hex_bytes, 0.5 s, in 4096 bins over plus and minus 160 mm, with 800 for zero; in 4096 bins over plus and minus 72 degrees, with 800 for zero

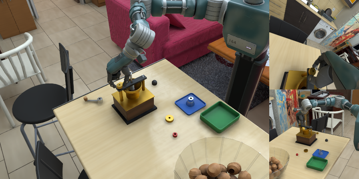R -104 624 720, 0 100 0, -99 0 -14, 13, tips 15 27 124, 16 68 125, 6 44 73, -10 40 65, -21 39 59. Camera 796, -5 67 74, 100 7 0

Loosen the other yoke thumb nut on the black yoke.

7FD8078157FB7FBA08DCE8007FB7FC8008017FF800800800800800800800800800
